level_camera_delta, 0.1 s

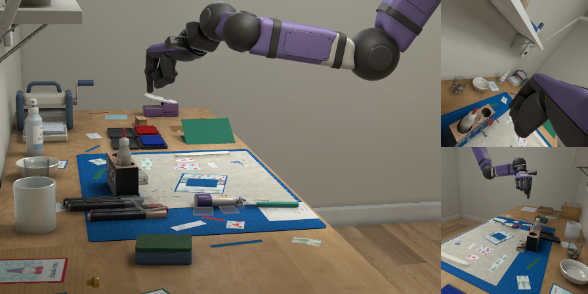R -138 271 1537, -29 94 18, -61 -32 72, 0, tips 21 44 80, 18 50 119, 6 37 87, -9 31 78, -19 32 71. Camera 1240, 1 25 97, 100 -2 0

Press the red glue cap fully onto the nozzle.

done
